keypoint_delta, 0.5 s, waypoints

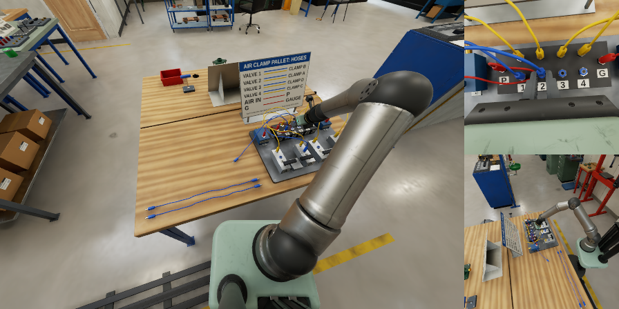R 355 610 634, -15 85 50, 96 0 29, 14. Base. Head 0 55. Camera 714, 0 82 58, 100 0 0

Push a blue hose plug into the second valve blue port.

R499513499514501503488501495 B500500500
